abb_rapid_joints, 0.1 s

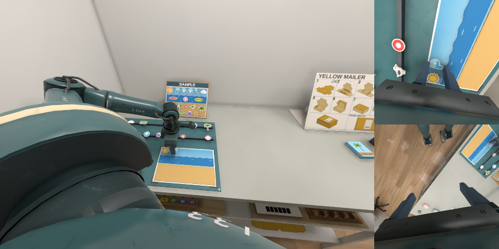R joints 152 16 -122 77 -32 99 -132, 407 -85 505, 0 0 -100, 0 100 0, 110. L joints 40 82 -67 114 -107 68 -16, 337 394 26, 0 -1 -100, -76 -64 0, 35. Torso joints 468. Base. Head 45 42. Camera 88 59 548, 53 52 -67, 71 -71 0
T_ROB_R: MoveAbsJ [151.9,15.6,-122.0,76.6,-32.0,98.6,-132.2], vmax, fine, tool0;
T_ROB_R: g_MoveTo 110.0;
T_ROB_L: MoveAbsJ [40.4,82.3,-67.0,114.1,-106.7,68.4,-16.3], vmax, fine, tool0;
T_ROB_L: g_MoveTo 34.5;
Set_torso [467.7];
Set_base [0.0,0.0,0.0];
Set_head [45.0,42.1];

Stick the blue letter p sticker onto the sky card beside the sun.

T_ROB_L: MoveAbsJ [40.5,82.2,-67.0,114.1,-106.7,68.6,-16.3], vmax, fine, tool0;
T_ROB_L: g_MoveTo 22.6;
